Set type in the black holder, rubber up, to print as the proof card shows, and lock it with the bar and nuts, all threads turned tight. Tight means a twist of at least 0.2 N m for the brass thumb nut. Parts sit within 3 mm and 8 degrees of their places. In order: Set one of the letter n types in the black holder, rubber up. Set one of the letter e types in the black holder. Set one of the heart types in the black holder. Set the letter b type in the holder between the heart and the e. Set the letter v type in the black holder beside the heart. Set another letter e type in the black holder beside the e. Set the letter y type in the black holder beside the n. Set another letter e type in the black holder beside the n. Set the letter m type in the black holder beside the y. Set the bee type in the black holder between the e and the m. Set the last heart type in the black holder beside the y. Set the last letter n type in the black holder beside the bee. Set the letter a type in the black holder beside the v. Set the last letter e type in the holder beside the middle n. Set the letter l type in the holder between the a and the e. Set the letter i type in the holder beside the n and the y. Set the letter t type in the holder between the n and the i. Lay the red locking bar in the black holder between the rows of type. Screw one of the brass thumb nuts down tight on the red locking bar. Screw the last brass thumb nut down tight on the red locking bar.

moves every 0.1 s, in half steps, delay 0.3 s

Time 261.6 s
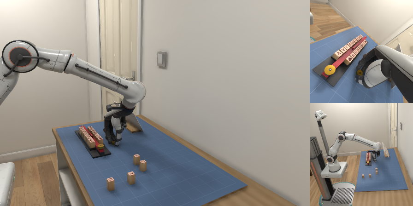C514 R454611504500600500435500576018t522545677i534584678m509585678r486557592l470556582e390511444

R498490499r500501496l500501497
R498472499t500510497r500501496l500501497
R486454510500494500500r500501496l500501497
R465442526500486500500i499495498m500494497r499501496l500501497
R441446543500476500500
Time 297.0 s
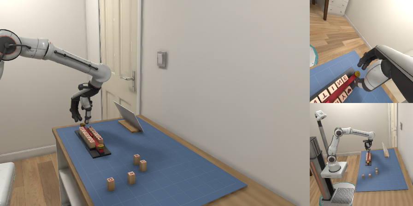C514 R406598540501600502413500549042t521535676i534598678m509598678r486557594l469555584e369503453

R501500496496482501500
hold
hold
hold
R499510498t500501500i500498500m500498500
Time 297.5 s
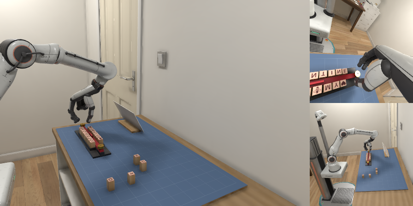C514 R406598540500600501401500512042t521535676i534598678m509598678r486557594l469555584e375511463

R499522498t500507500i500492500m500492500
R499520498t500510500i500489500m500489500
R499510496t500510500i500488500m500488500
R499504496t500509500i499489500m500490500
R499500496499502498500t500508501i499495500m500501500
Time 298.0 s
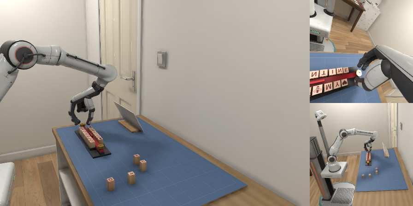C514 R406602540500600500401500512034t521539676i534594678m509593678r486557594l469555584e376512464

R501500498499514498500t500498500i499500500m500498499
R501502498500528500500t501504498i499498499m499496498r500500498l501500499
R499500496500550500500t501509496i499494498m499491497r500500496l501501496
R499498496502570499500t501513496i499492497
R499496496502584499500r500500496l501501496
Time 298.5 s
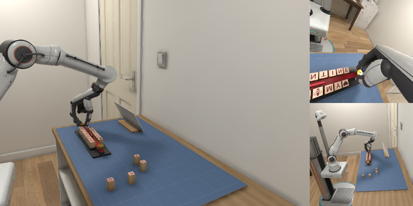C514 R406602540500600500402500520020t521545677i534586679m509587678r486557594l469555584e375511464

R499496496502590499500t501513496i499492497m500492497r500500496l501501497
R498496494503590497500i499493498r500500496l501501497
R498496494503588497500r499501496l500501497
R498496494503580497500t502513497r499501496l500500497
R499496496503572497500i498493498r500501496l500501497
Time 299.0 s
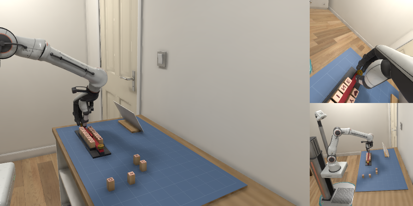C514 R405603540499600498439500579017t521546676i534583678m509585678r486557588l470557579e367502450

R499496496503564497500
R497498495501556498500r500501497l500501497
R499498496501548498500
R499498496499542498500r499502498l500501498
R499498496499536498500
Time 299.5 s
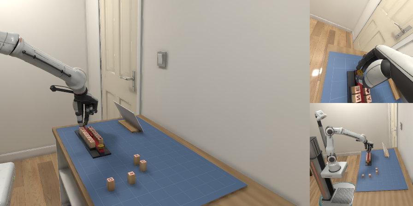C514 R405603540499600500504500600017t521547676i534584678m509586678r486558582l470558574e351495436

R499498496499534498500
R497498497499532498500r500502499
R499498496499528498500
R499498496499528498500
R497498497499528498500
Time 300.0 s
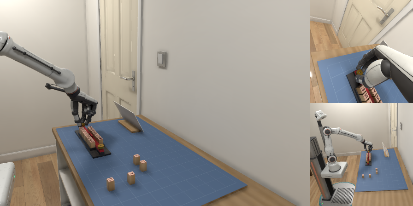C514 R405603540499600500540500591017t521547676i534584678m509586678r486560580l469560572e345494430

R499498496500528500500
R499498496500530500500
R497498497498534499500
R497498497498538499500
R499498496500546500500
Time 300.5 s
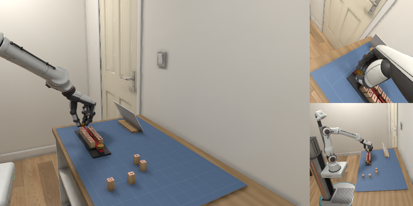C514 R405603540499600501563500578017t521547676i534584678m509586678r486561580l469559572e344494429

R499498496500556500500
R499498498498572499500
R499498498498584499500
R499498498498592499500
R499498498498596499500
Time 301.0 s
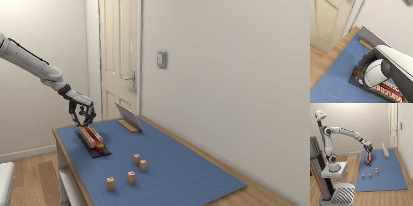C514 R405603540499600501591501542017t521547676i534585678m509586678r486561580l469559572e344494432

R500498500498598501500
R500498500498598501500
R499498498496596501500
R499498498496598501500
R499498498499600502500
